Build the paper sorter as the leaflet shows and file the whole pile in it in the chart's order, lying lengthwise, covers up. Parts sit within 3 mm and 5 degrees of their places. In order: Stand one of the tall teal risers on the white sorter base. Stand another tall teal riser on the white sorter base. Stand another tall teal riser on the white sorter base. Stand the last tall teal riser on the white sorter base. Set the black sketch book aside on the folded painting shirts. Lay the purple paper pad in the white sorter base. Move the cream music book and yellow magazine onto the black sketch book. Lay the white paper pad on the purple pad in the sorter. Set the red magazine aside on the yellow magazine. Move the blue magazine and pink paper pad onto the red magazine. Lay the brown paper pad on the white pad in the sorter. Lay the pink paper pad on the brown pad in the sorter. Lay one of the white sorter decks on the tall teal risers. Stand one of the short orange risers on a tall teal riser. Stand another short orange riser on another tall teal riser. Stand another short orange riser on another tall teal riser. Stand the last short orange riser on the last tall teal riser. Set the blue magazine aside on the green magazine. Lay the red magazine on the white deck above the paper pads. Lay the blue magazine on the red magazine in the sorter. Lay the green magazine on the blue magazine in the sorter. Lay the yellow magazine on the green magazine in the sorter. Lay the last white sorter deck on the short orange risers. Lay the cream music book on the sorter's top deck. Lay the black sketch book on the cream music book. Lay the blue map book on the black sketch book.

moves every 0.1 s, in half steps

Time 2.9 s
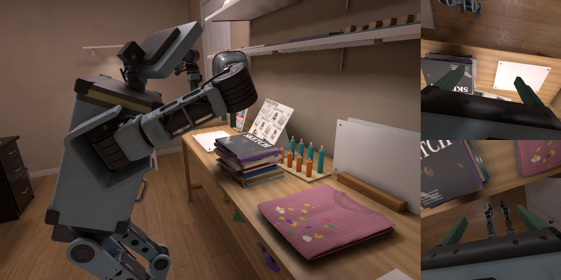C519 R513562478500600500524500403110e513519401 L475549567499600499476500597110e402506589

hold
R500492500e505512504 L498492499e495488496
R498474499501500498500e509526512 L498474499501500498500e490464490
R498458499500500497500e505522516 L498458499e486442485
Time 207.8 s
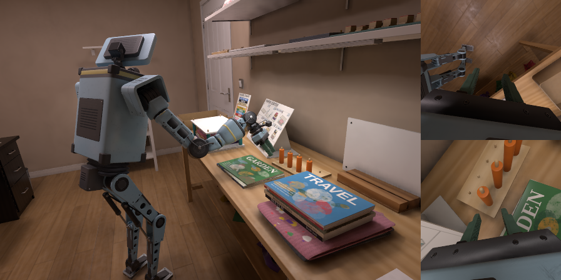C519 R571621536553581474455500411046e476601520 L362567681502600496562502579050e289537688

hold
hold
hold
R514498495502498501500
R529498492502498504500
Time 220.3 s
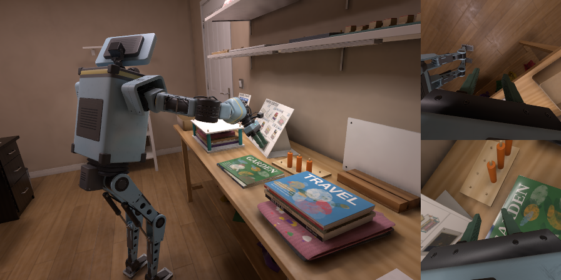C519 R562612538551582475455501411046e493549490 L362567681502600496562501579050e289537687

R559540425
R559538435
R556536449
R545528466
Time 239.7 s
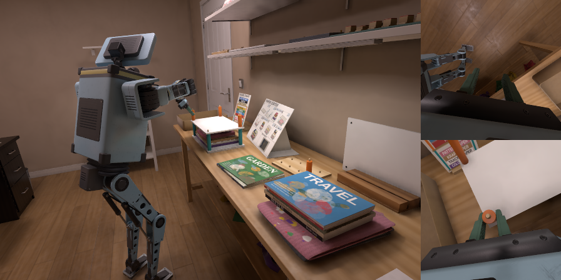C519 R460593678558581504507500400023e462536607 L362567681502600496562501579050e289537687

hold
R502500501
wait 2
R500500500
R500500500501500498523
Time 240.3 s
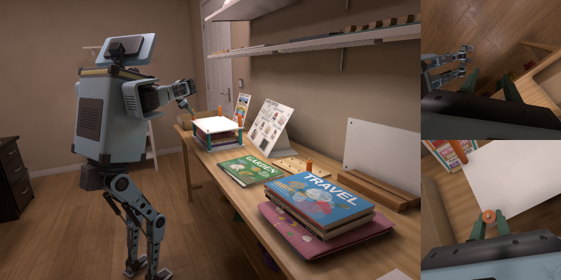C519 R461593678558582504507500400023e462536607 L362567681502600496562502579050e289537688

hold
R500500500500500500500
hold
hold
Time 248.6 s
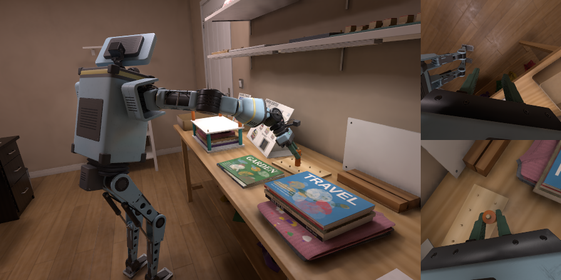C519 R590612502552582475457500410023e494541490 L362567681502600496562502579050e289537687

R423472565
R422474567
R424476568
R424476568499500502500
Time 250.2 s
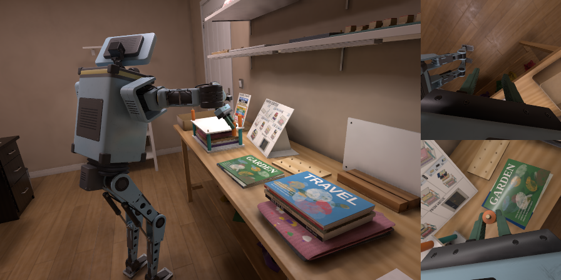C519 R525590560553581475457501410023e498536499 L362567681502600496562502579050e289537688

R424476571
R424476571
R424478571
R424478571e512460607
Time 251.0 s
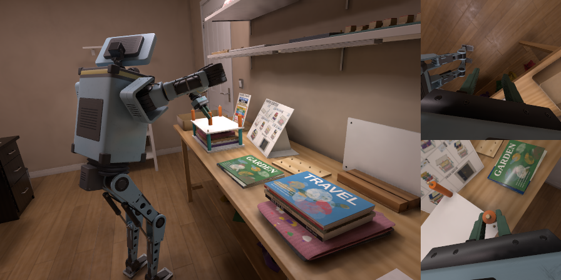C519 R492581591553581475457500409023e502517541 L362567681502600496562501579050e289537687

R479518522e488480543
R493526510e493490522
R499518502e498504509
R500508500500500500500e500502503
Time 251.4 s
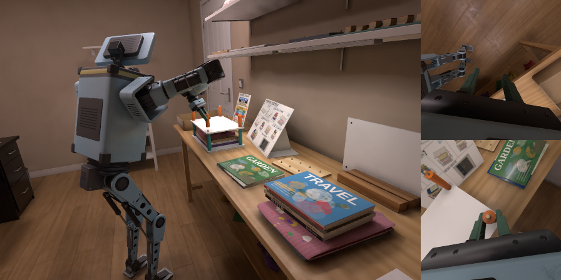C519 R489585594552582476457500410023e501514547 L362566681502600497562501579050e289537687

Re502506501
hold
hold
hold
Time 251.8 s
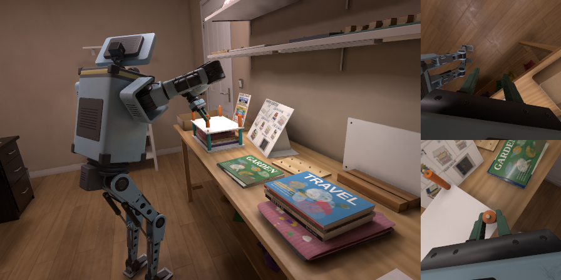C519 R489585594552582475457500410023e501515547 L362567681502600496562501579050e289537687

R498504499
R498508499
R498510499
R500512500
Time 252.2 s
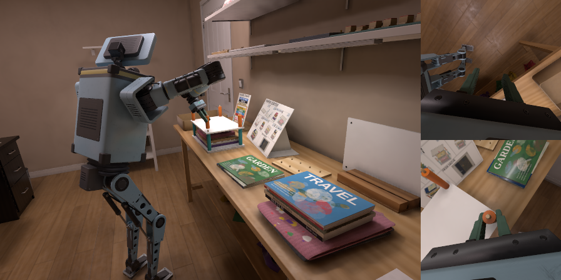C519 R489587594552582475457500410023e501516547 L362567681502600496562502579050e289537687

R500512500
R500510500
R500510500
R500512500
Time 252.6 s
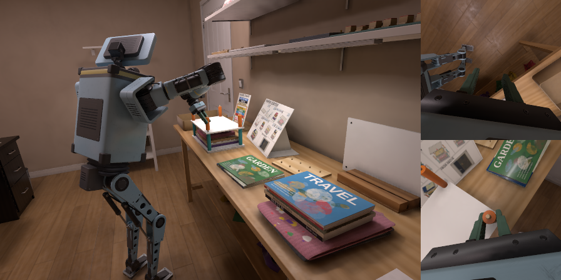C519 R489589594552582475457500410023e502517548 L362567681502600496562502579050e289537687

R500512500
R500510500
R500510500
R500512500
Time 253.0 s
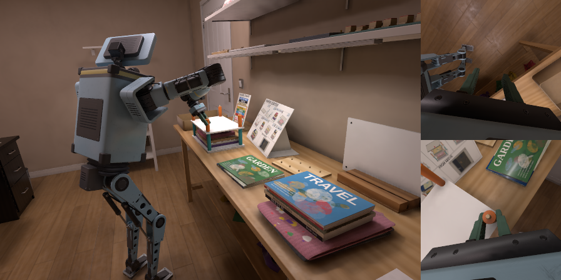C519 R489592594552582475457500410023e502519548 L362567681502600496562502579050e289537687

R500512500
hold
R500500500
hold
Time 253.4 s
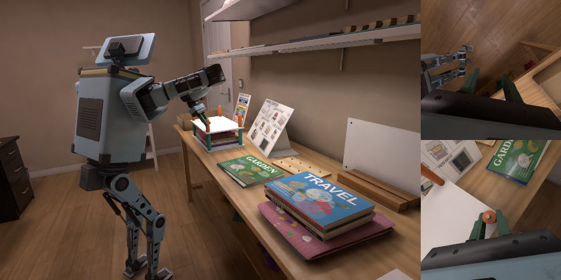C519 R489592594552582475457500410023e502519549 L362567681502600496562502579050e289537687

hold
hold
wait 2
R500500500500500500523
hold
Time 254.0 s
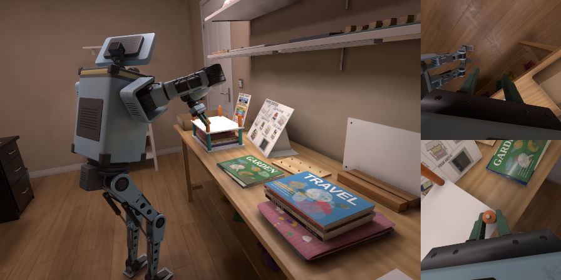C519 R489592594552582475457500410023e502519549 L362567681502600496562502579050e289537687

hold
hold
hold
hold
R496496502 L504496498500500500480
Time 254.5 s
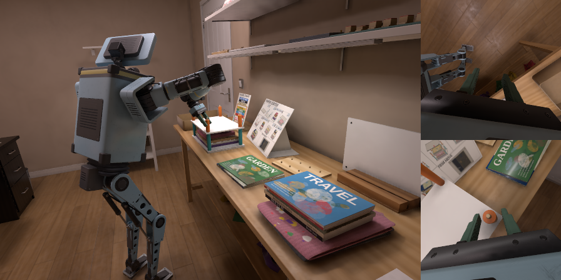C519 R489592594552582475457500410046e502519549 L362567681502600496562502579050e289537687

R484486508 L512490494
R471474516 L521482488
R461468518 L529476484e536478512
R460466520499494502500e483472532 L539468482e542460511
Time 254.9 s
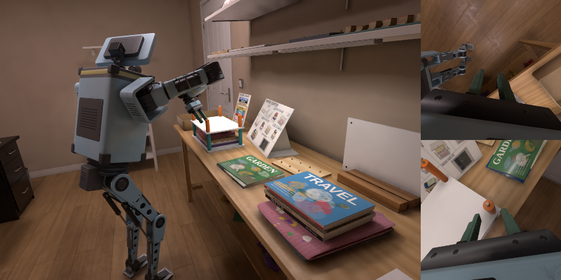C519 R482587597552582476458500409046e500516553 L367562679502600496562502579030e295535689

R463468520495482504500e478458529 L548460476502498501500e549448512
R467468518492474504484e476454525 L552460471e556448509
R468468519491470506500e481464518 L553466473e555454507
R470464520491468506500 L556472472500498500500e556452502
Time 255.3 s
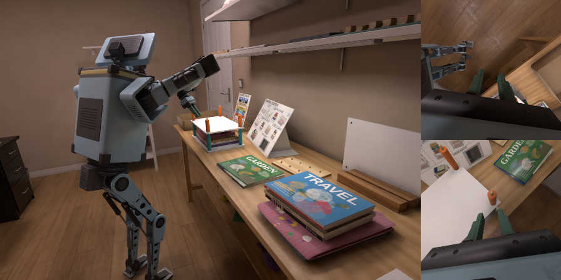C519 R475580601554582481474494404030e495508559 L377555674501600497561502579030e307524691

R472464517491468506500e485472506 L557484471
R476462515491468506500e480458500 L554494471
R481460516491468506500e480454493 L549502474
R488462513491468506500e488468486 L537508480
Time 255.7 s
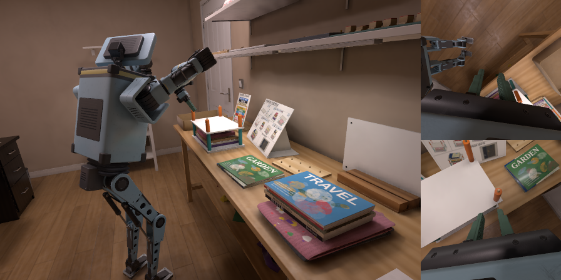C519 R470572604554583488499486401030e491500559 L389553668501600497560502580030e319518692

R494460511492468507500 L528508486501498498500
R502460507491468506500 L519504492
R513462502491468506500 L508502496500500500500
R519466502491466506500
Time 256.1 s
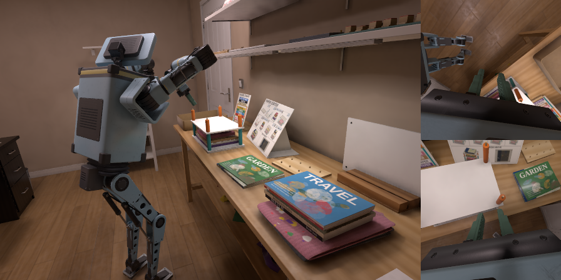C519 R471562606552585497527480406030e492497553 L394554666501600497560502580030e324518692

R523472500491466506500
R527476498491468506500
R531480496491468506500
R531488496492470504500
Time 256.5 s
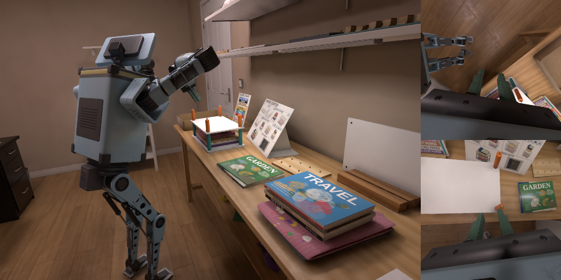C519 R477557606549587504550475417030e495499543 L394554666501600497560502580030e324518692

R529496494492472504500
R524500495494478505500
R518502496496484502500
R511502498497490500500
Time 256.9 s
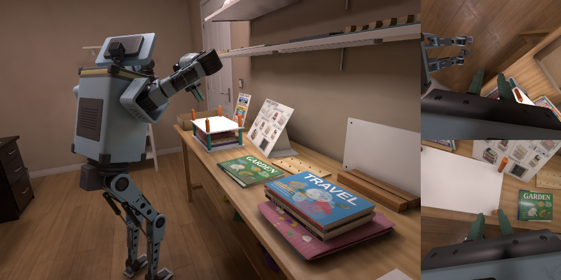C519 R482557605546588507563473427030e498503536 L394554666501600497560502580030e324518692

hold
hold
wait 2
B500498499
B500496497
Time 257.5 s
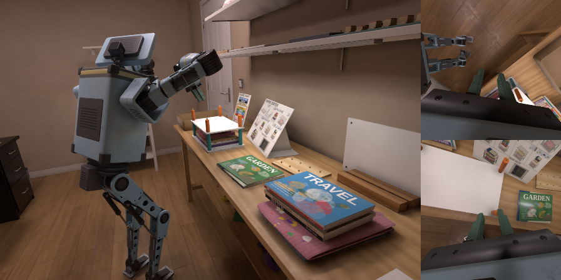C519 R482557604546588507563473428030e498503535 L394554665501600497560502580030e324518692

B500493496
B500491495
B500488494
B500486492
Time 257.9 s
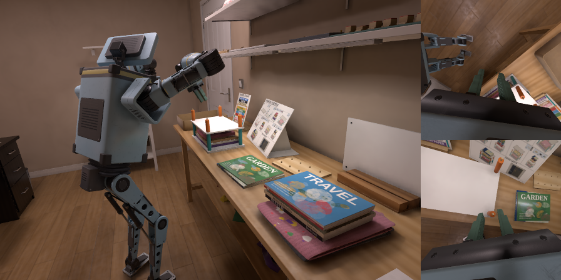C519 R485557601546588506562473427030e500503531 L397554663501600497561502579030e329518690

B500484491
B500482489
B500480488
B500478487
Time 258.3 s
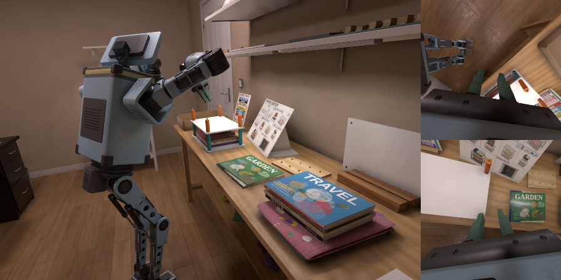C519 R493557592546588505560473425030e505503521 L408554657501600497564502577030e339518686

B499476486
B499474485
B500472484
B500470483
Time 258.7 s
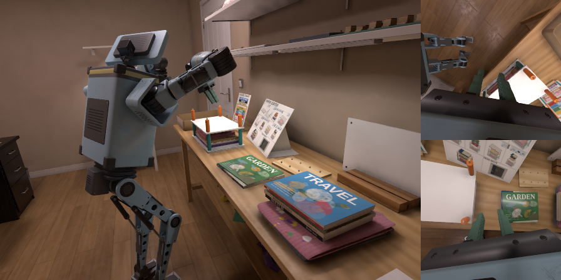C519 R503557578547588503556473422030e512503508 L420554647501600497567502574030e354518680

B500469482
B499468482
B499467481
B499465480
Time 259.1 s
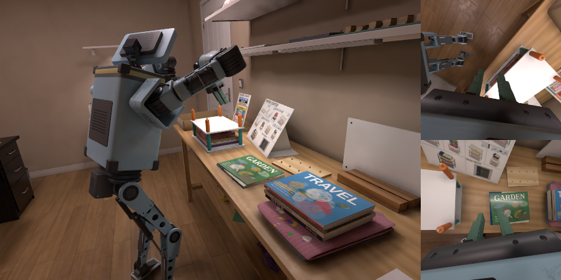C519 R514557562547588500552473419030e520503491 L436554635501600497571502570030e371518672

B500464479
B500463479
B499462478
B499461478
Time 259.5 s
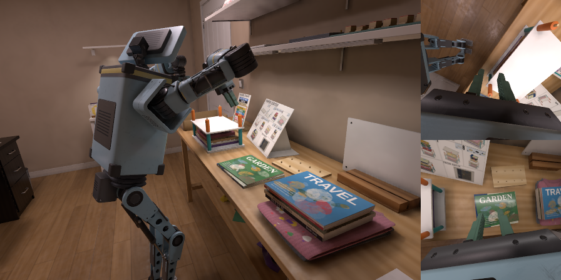C519 R527557542546589497546473416030e527503470 L453554620500600497576502565030e391518661

B499461477
B499461477
B499460477
B500460477
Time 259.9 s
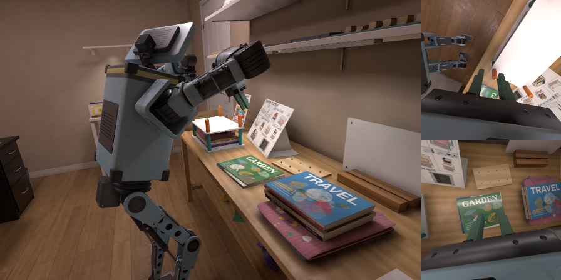C519 R537557522546589494541473413030e533503448 L468554605500600497580502561030e411518647

B500460477
B499460477
B499461477
B499461478
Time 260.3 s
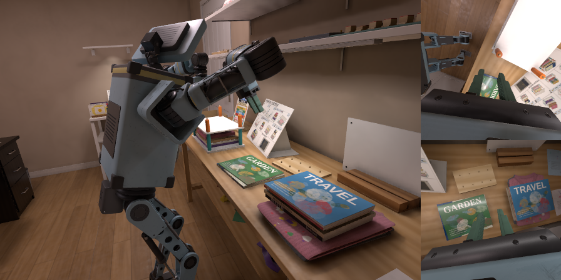C519 R547557499546589491535473410030e538503425 L485554586500600497584502555030e430518633

B499462478
B499463478
B500463479
B500464480
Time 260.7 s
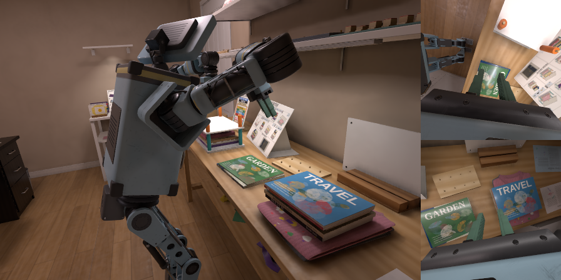C519 R556557473545588488528473408030e541503404 L500554565500600497588502548030e447518618

B499465480
B499467480
B500468481
B500470483
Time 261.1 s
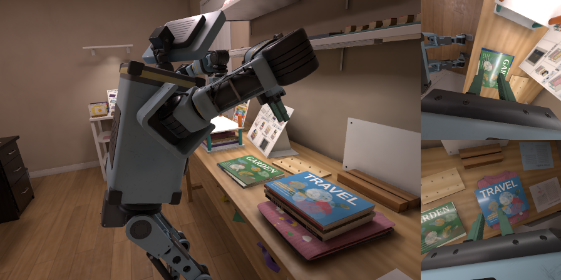C519 R561557452544588485522473406030e543503384 L511554548500600497590502543030e462518603

B499471484
B499473484
B500475485
B500477487
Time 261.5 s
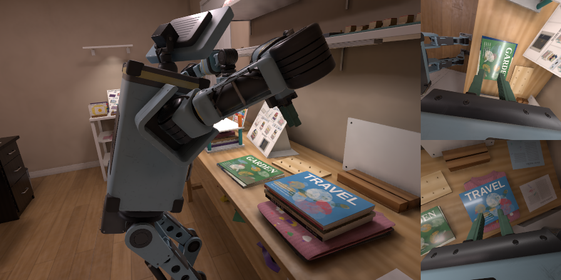C519 R565557435543589483518473405030e543503368 L520554533499600497592502539030e473518591

B500478488
B500480489
B500483490
B500485491
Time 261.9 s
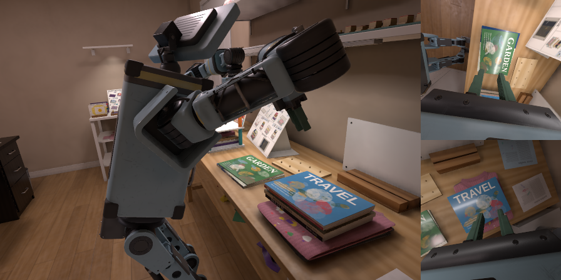C519 R567557423543589481515473405030e543503356 L525554522499600497594502535030e481518582

B500487492
B500489494
B500492495
B500494496
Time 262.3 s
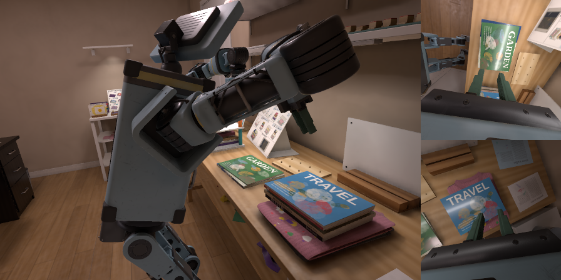C519 R568557416542589481513473405030e543503350 L528554516499600497594502533030e485518577

B500496498
hold
hold
R500502500 L500502500
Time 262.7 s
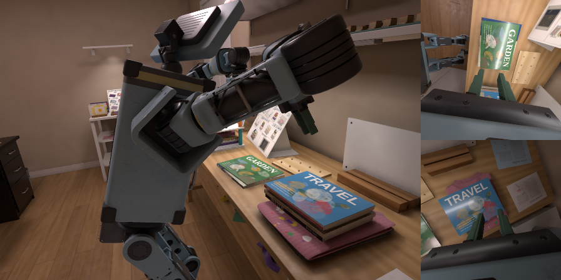C519 R568557415542589480512473405030e543503349 L529554515499600497594502533030e486518575

R505508496499494502500 L505508494
R509518492498486503500 L510516483
R515528486498480506500 L516524475
R519532484497474508500 L521532468
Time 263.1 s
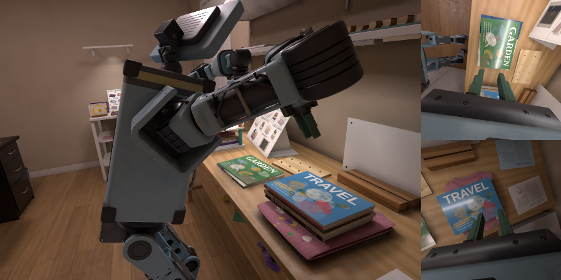C519 R570561413542589483522472406030e543506346 L531557512499600497594502533030e489519574

R519534484496468509500 L526540462500498500500
R518536483494466511500 L529546454
R518536483496466509500 L532548451500498500500
R516534485496466509500 L532550451
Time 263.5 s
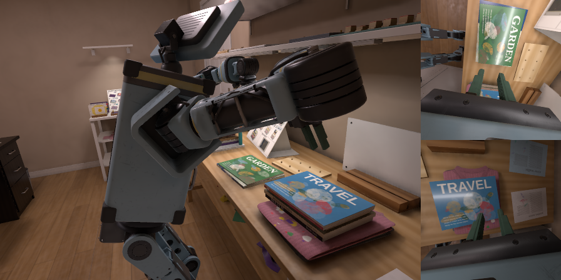C519 R574568410538592489546471416030e541514339 L537567502499600498594502534030e498523567

R518532486496466509500e490520477 L532550451501498498500e539514462
R516532485496466509500e488518479 L530550453
R515532486496466509500 L532548451500498500500
R515532486494466511500 L532550451
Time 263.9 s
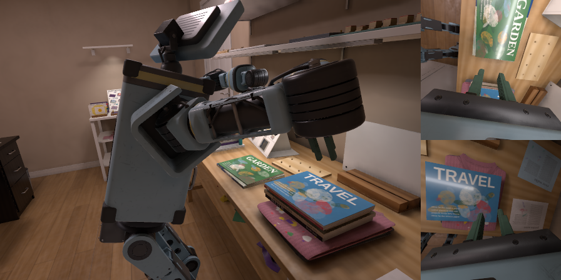C519 R578576407534594495568472432030e539518335 L544578492498600498593502536030e506527558

R516530485494466511500 L532550451500498500500
R514530485496466509500 L532550451
R512530487496466509500 L532548451501498498500
R514530485496466509500 L530550450
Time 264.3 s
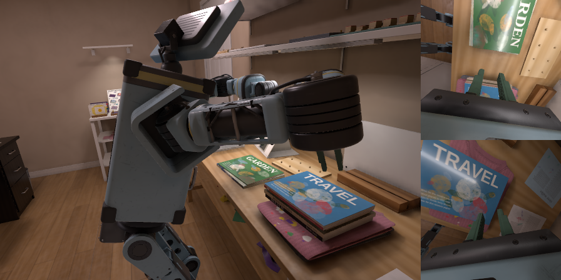C519 R581582403527596499585476454030e538522332 L551589481498600499593502537030e514533547

R515530486496466509500 L532550451498498499500
R514530485496466509500 L532550451e523522447
R514528485496466509500 L530546453500498500500
R515530484494466511500 L528542456
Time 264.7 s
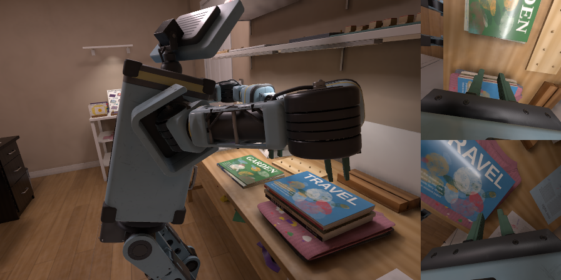C519 R584589400519598502596481478030e538525331 L558600471498600499592502539030e519538535

R515532484494466511500e506506505 L523538462
R516530485496466509500e505504504 L520532470
R516530485496466509500e506506505 L514524478
R515532484496466509500e510506510 L509514484
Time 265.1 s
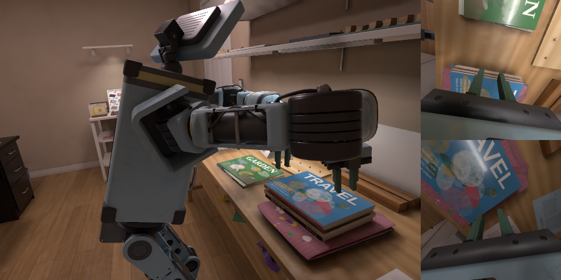C519 R588596397511599502599489505030e539527333 L563607464498600499592502539030e521543526

R516536482496466509500 L506508492
R517534480496466509500
R517536480496468509500 L500502500500498500500
R518530483497474508500
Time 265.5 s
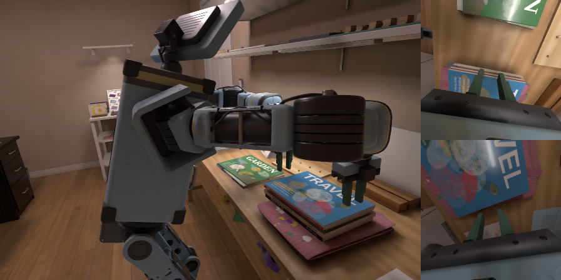C519 R591604392503600500595497530030e542529335 L563609463498600499592502539030e521543525

R512524487496480505500
R507518490498486503500
R505508494
R501502498500498500500
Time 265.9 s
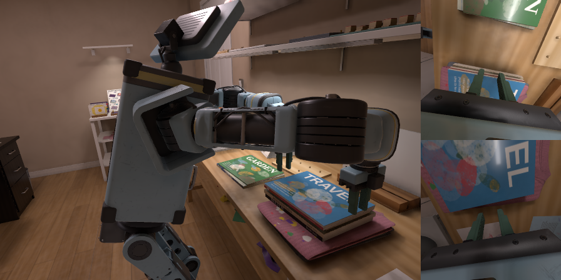C519 R593608390500600498592501540030e543531336 L563608463498600499592502540030e521543525

hold
R500500500
R500502500500500500540 L499502502500500500540
R501516498498500499500 L496514505
R502530497 L494528508
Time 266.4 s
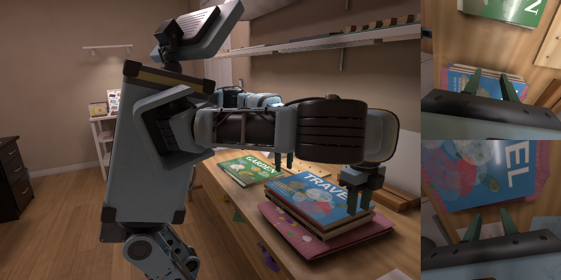C519 R593608390500600498591500541041e543531336 L563609463498600499592502540042e521544526

R501534498 L496534505
R502528501 L500530500
R499518504e505498506 L502518497
R497506508 L502506494
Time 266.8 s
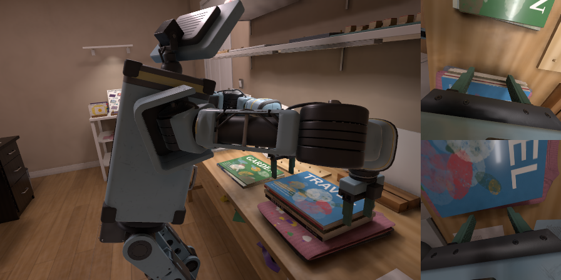C519 R593615390500600498591500540070e545533338 L563616464498600500592502540070e521547526

R496498512 L504500488
R494498515500498500500 L506498485
R494500515 L506500485
R493502512500500500500 L505500486
